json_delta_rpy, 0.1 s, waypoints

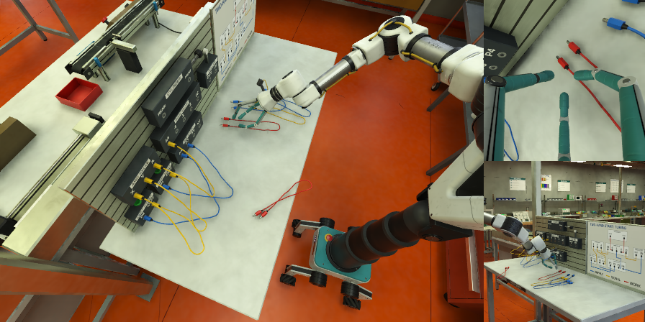R 697 -277 58, 65 23 -73, -68 -25 -69, 35, tips 0 -25 199, 20 12 199, -21 12 199. Base. Camera 484 371 899, 14 -47 -87, -95 -31 2

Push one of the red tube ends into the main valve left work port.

{"arm": {"position": {"x": 17.8, "y": 4.5, "z": -4.8}, "rotation": {"roll": 0.9, "pitch": -2.0, "yaw": -0.1}, "grip": 0.21, "thumb": {"thumb_x": 0.0, "thumb_y": 0.5, "thumb_z": -0.1}, "index": {"index_x": -0.2, "index_y": -0.1, "index_z": -0.4}, "middle": {"middle_x": 0.9, "middle_y": 0.1, "middle_z": -0.5}}, "base": {"forward": 0.0, "left": -0.5, "turn_left": 0.0}}
